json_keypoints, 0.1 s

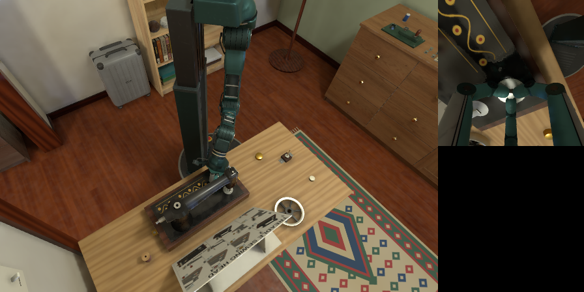R 65 -378 57, 4 -5 -100, 33 94 -4, 9, tips 0 -12 136, 11 6 135, -11 6 136. Base. Camera 126 -900 1113, -6 54 -84, 99 16 3
{"arm": {"points": [60.9, -372.4, 176.9, 60.7, -392.1, 57.6, 70.1, -364.9, 56.6], "thumb": [0.0, -12.5, 136.0], "index": [11.0, 6.4, 134.7], "middle": [-11.1, 6.4, 135.9]}, "base": [0.0, 0.0, 0.000]}

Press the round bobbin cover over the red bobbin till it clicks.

{"arm": {"points": [61.8, -372.8, 162.5, 63.1, -387.0, 42.9, 69.6, -368.1, 42.4], "thumb": [0.0, -0.6, 128.4], "index": [-4.2, -2.8, 122.7], "middle": [4.9, -4.6, 122.4]}, "base": [-0.1, 0.0, 0.000]}
